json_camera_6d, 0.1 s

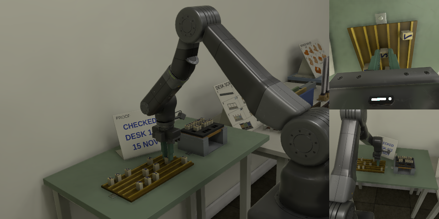R 13 183 1320, 7 95 30, 73 16 -67, 19. Base. Camera 609, -6 -95 -30
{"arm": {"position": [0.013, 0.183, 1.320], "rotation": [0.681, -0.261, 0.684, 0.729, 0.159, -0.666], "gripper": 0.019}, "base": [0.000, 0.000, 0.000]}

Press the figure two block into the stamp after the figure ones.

{"arm": {"position": [0.012, 0.179, 1.318], "rotation": [0.681, -0.261, 0.684, 0.729, 0.159, -0.665], "gripper": 0.000}, "base": [0.000, 0.000, 0.000]}
